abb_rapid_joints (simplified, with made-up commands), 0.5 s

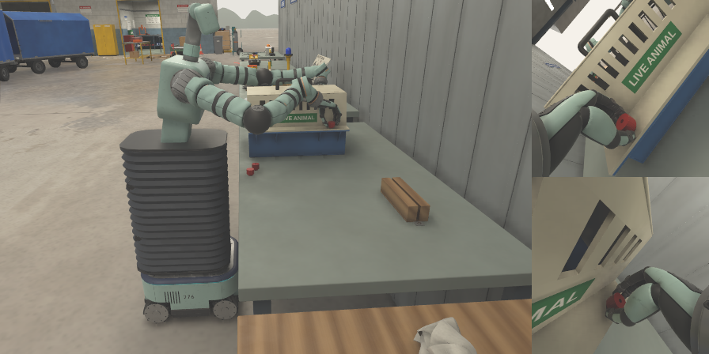R joints 65 54 -42 105 63 -78 67, 625 -151 145, 23 7 -97, 93 26 24, 21, tips 12 21 104, 19 54 105, 4 56 105. L joints 82 37 -31 35 148 -124 -44, 631 183 144, -5 -23 -97, 20 95 -24, 21, tips 13 -22 104, 18 -56 105, 4 -53 105. Torso joints 180. Base. Camera 284 -1614 507, 5 93 -37, 100 -6 -2
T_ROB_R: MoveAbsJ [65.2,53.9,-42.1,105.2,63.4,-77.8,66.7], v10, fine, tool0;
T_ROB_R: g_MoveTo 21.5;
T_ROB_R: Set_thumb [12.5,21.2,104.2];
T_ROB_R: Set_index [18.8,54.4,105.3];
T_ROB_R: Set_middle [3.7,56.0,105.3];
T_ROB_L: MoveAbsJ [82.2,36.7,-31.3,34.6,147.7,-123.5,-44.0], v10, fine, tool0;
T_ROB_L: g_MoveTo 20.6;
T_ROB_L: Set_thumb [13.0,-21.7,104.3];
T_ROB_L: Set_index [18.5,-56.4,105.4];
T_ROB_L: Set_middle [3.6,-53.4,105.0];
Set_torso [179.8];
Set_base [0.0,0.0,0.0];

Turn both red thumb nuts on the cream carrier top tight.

T_ROB_R: MoveAbsJ [64.5,55.7,-41.3,103.9,68.4,-70.6,54.5], v20, fine, tool0;
T_ROB_R: g_MoveTo 26.1;
T_ROB_R: Set_thumb [12.4,18.5,104.3];
T_ROB_R: Set_index [19.0,57.3,105.9];
T_ROB_R: Set_middle [3.5,58.7,105.9];
T_ROB_L: MoveAbsJ [76.3,41.1,-30.1,47.8,142.2,-111.9,-39.2], v150, fine, tool0;
T_ROB_L: g_MoveTo 25.9;
T_ROB_L: Set_thumb [13.0,-18.7,104.7];
T_ROB_L: Set_index [18.6,-59.7,105.9];
T_ROB_L: Set_middle [3.4,-56.5,105.5];
Set_base [0.0,0.1,0.0];
